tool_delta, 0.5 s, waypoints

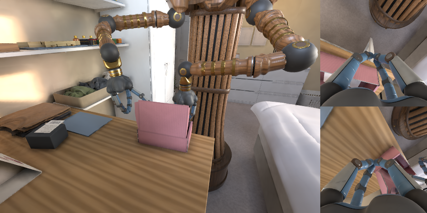R -172 335 679, 18 98 -6, 94 -19 -30, 131, tips 0 -13 180, 12 0 180, -7 138 162, -7 2 178. L 135 425 745, 4 100 6, 61 -7 79, 131, tips 0 10 179, 13 -1 181, 0 -140 160, -13 0 181. Base. Camera 1235, 0 42 91, 100 1 0

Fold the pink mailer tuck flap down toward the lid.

R528463472501500501503t500503498i499500500m514506496r498498501 L499504508492500500485t500500500i497500499m499510506r503500498 B500500500
